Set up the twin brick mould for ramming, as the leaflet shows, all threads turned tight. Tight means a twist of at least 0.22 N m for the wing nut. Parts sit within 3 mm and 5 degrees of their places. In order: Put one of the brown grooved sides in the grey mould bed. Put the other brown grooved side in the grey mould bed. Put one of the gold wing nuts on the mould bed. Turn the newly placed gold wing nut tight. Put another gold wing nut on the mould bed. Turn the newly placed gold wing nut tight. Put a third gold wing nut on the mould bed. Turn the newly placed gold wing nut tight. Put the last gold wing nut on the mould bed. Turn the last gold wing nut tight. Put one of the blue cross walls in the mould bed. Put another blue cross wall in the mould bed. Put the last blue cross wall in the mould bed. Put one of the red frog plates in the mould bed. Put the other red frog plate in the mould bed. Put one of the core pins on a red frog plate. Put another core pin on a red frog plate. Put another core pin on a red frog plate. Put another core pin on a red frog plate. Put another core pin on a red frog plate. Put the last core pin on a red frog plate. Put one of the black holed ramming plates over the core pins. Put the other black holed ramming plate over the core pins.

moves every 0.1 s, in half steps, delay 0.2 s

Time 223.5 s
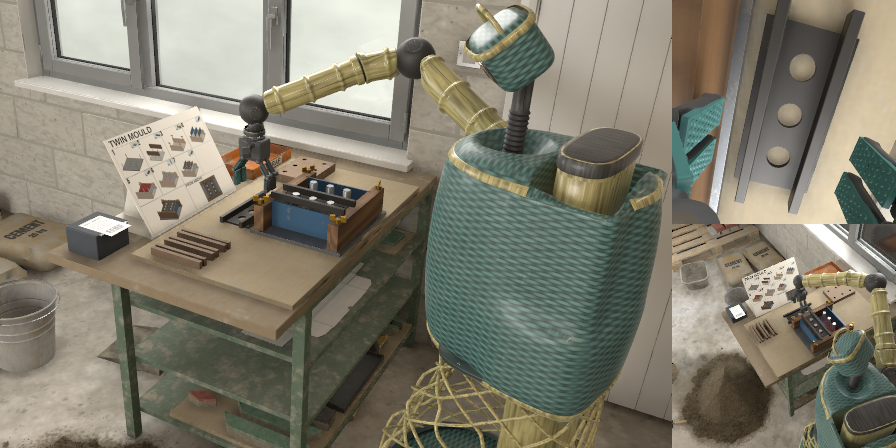C526 R448698730501600500411501546096e559600743

R501498498500500500500
R500500500
hold
R501504498
R500530500e493518506
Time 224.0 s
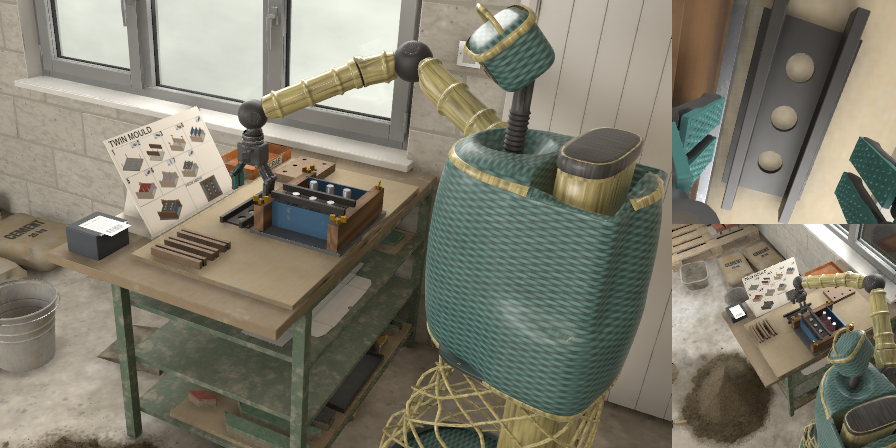C526 R447699730501600500411501545096e559600743

R499560502500502500500e488532508
R499568502e485534505
R498552499e489526502
R501526496
R501508498
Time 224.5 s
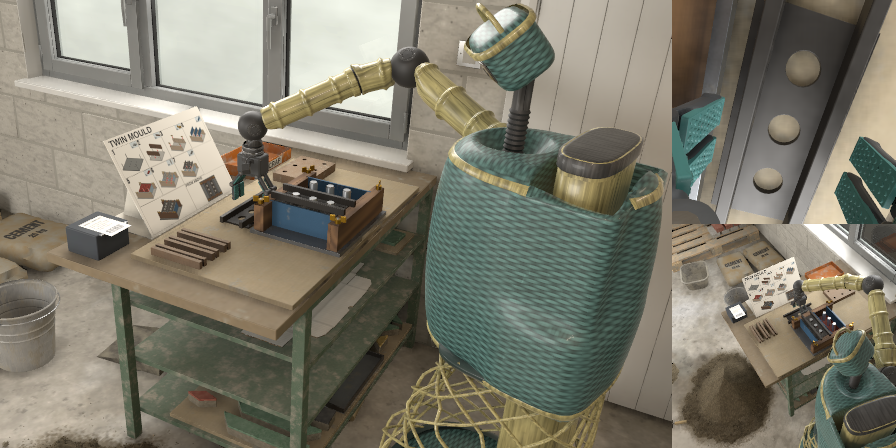C526 R447711730501600500411501546096e556607744

hold
hold
R500498500500500500460
R501498498500500500460
R501498498500500500460
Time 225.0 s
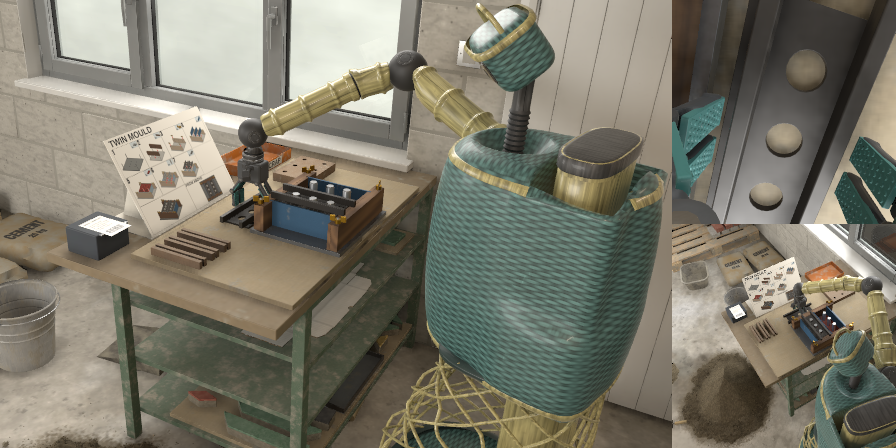C526 R447712730500600500411500546096e556607745

R498500499500500500460
R500494500500500500490
R500466500500500500490
R500430500500500500490
R499396497e521456495
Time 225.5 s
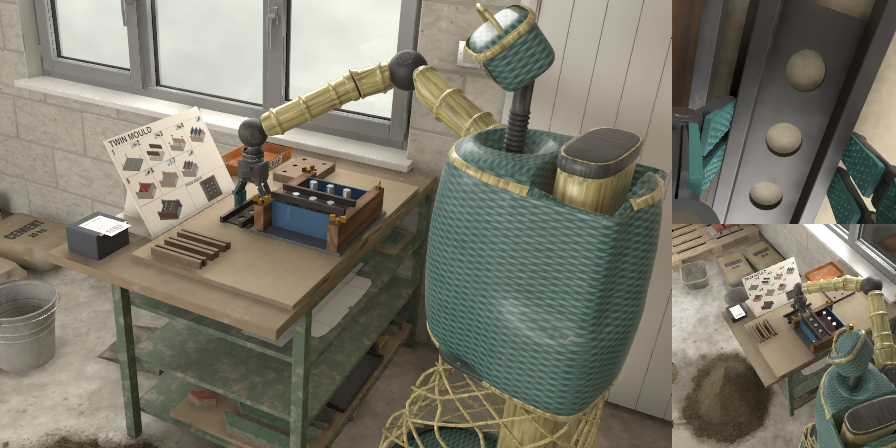C526 R448711730501600500411501546080e557606744

R503374497502502501500e525450495
R517380500500514500500
R536396501499530502500
R561426501501546503500
R577450499500556500500e567444508
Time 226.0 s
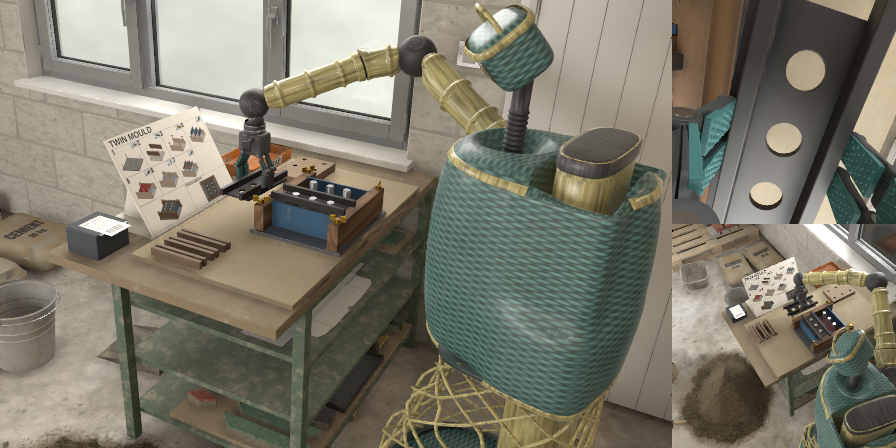C526 R451686730501600500417501556080e565593743

R585472500501562498500
R585484502500562500500
R585486500500562500500
R585484500500562500500e566458501
R585486500501562498500
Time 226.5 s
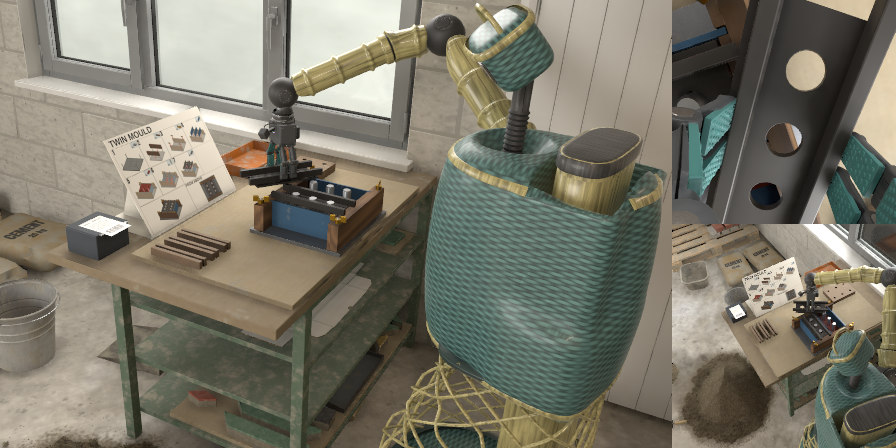C526 R473682730500600500462500593080e583578744

R585488500498562499500
R585488500500562500500
R584490499501562498500e560460488
R577498499501556498500e551468489
R566506499500548500500
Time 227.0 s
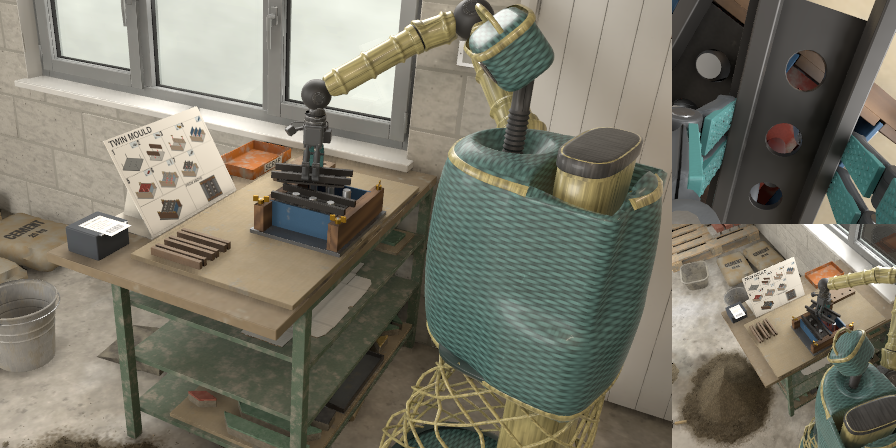C526 R496682729500600500523500597080e601567742

R539502499500528500500
R513490499
hold
hold
R501496498
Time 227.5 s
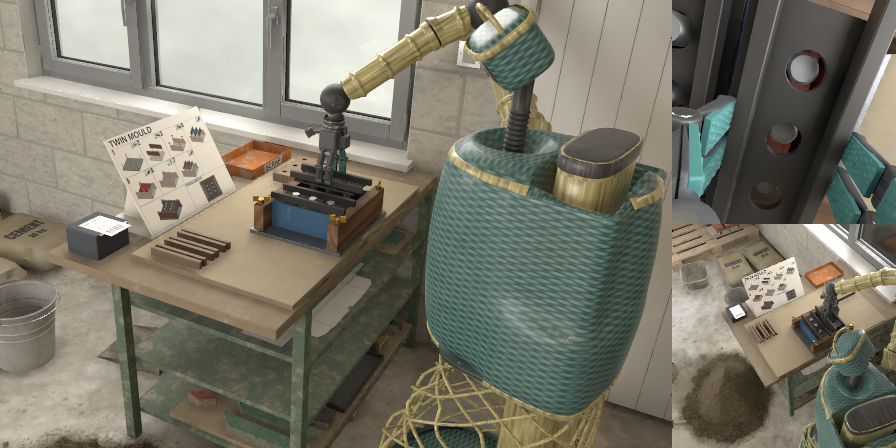C526 R505684729500600500545500589080e607563740

R501502496
R499506497
R499504497
R501504498
R501504498
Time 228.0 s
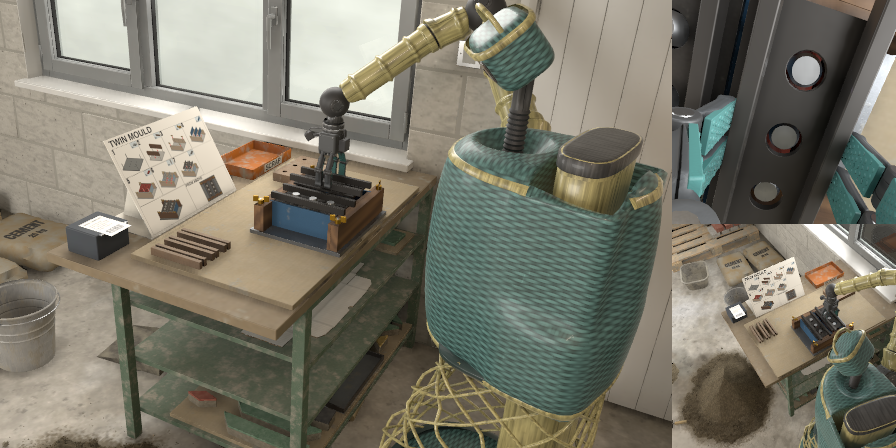C526 R505687729500600500545500590080e605564740

R501506498
R501506498e494510504
R501500498
hold
hold
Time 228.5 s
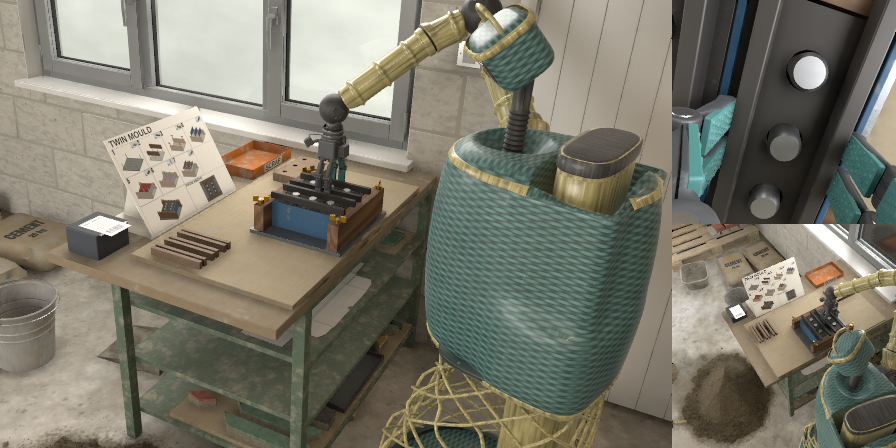C526 R505691729500600500544500590080e603565741

R501502498500500500516
hold
hold
hold
R502484501
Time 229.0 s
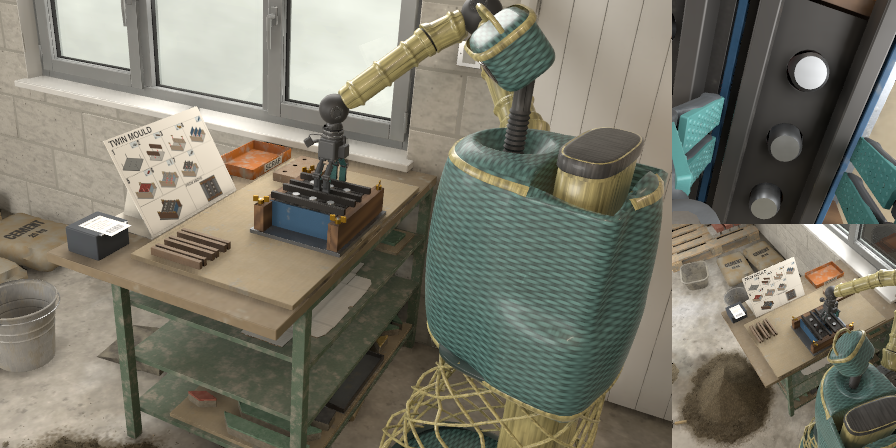C526 R505691729500600500544500590096e603565741

R500454500
R501428498
R501414496e538476489
R506412489e541478487
R514416480e541474481
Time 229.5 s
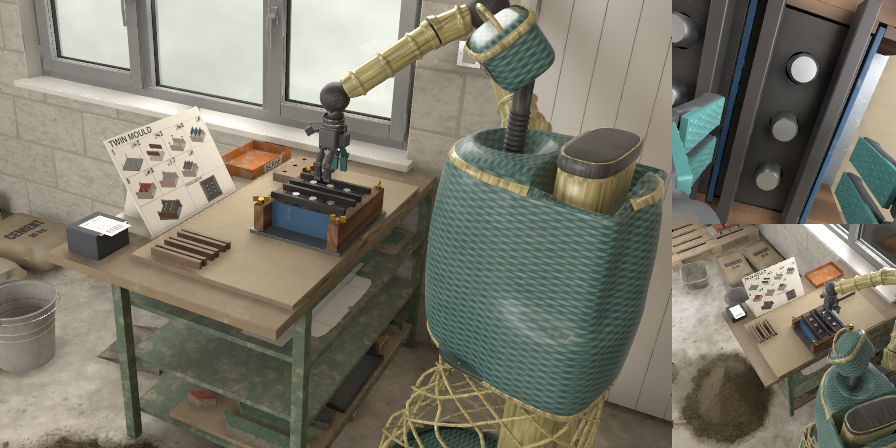C526 R505676729500600500544500590096e609561738

R521422465e541470477
R528430453e541470475
R535442445e544470474
R541448441e544472474
R539452440e541476475
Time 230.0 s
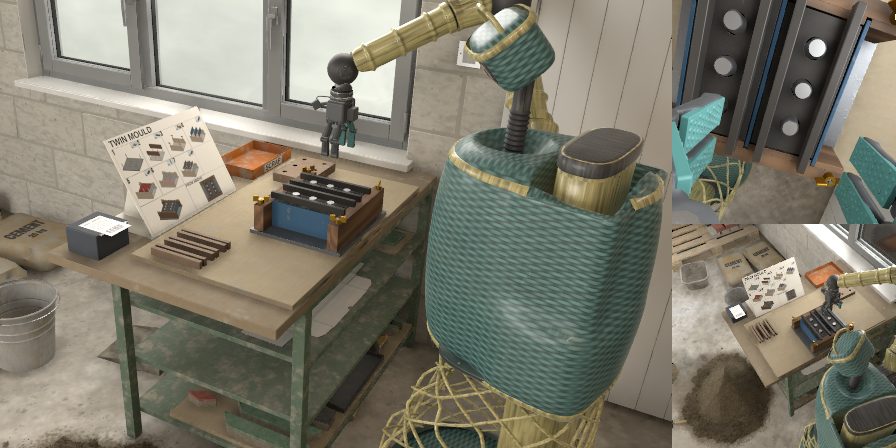C526 R512658719500600501544500590096e621553732

R535456445
R525468460
R511484481
hold
hold
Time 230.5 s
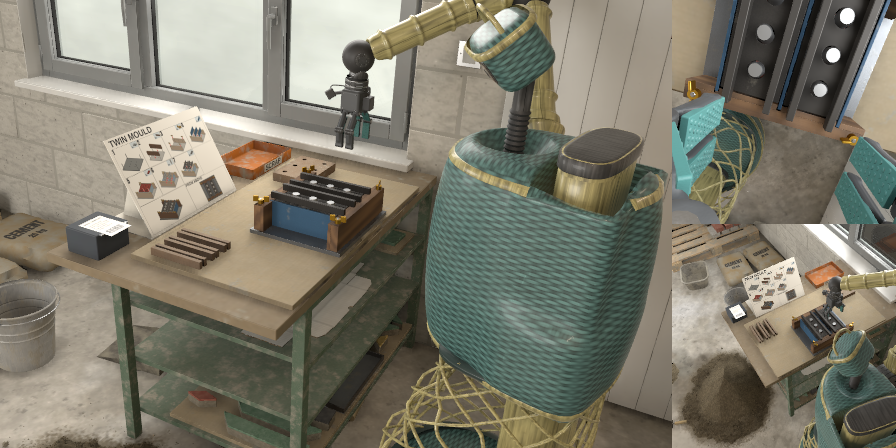C526 R519649707500600501544499590096e629548726

hold
hold
hold
R500500500
hold
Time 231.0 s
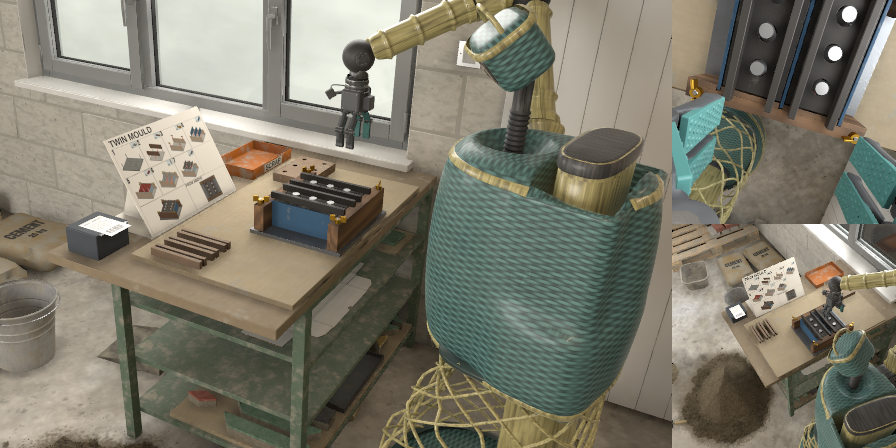C526 R519649707500600500544500590096e629548726

hold
hold
hold
hold
hold
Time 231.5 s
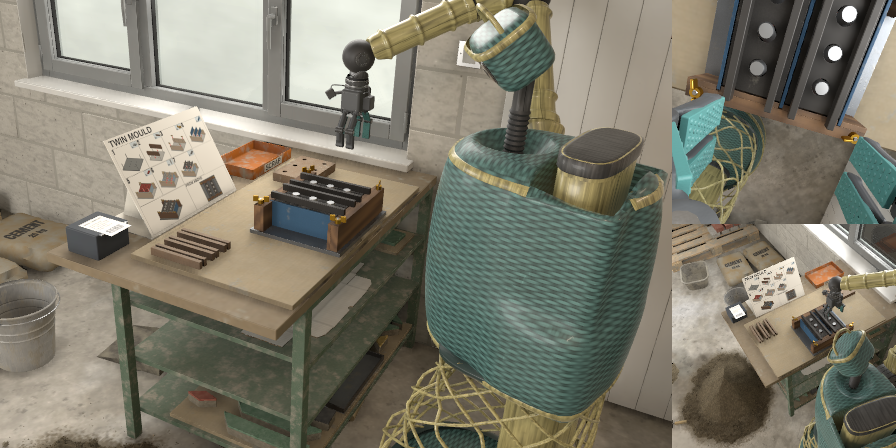C526 R519649707500600500544500590096e629548726

done
